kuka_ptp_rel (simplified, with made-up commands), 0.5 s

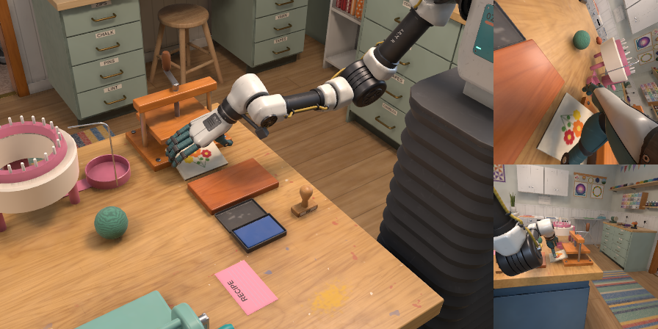R joints 11 22 85 3 -58 -4, 504 -447 39, 2 -36 -93, 100 0 2, 96, tips 15 -37 107, 21 130 107, 4 130 108, -13 131 104, -31 125 83. Torso joints 462. Camera 1086 591 946, -45 -64 -62, -83 56 2

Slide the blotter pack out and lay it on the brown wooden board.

PTP_REL {A1 0.28, A2 -0.22, A3 -4.91, A4 -0.01, A5 4.65, A6 -0.39}
